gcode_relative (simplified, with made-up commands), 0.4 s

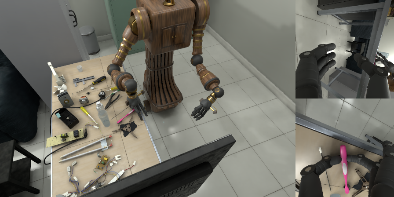R 476 -415 741, 6 -2 -100, 89 46 5, 10, tips 0 -16 128, 23 89 139, 0 11 129, -23 90 138. L 611 -16 652, 22 -84 -49, 5 -49 87, 43, tips 0 31 145, 23 -30 146, 0 -30 146, -23 -29 146. Camera 1172 -513 1731, -60 17 -78, 33 94 -4

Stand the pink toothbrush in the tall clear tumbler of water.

T1 G91 G1 X0.1 Y0.0 Z13.1 A0.0 B0.0 C0.0 S0.0
T1 M100 (index) 0.0 -4.2 1.6
T1 M100 (middle) 0.0 -1.6 0.6
T1 M100 (ring) 0.0 -2.1 1.9
T2 G91 G1 X0.0 Y0.0 Z0.0 A0.0 B0.0 C0.0 S43.8
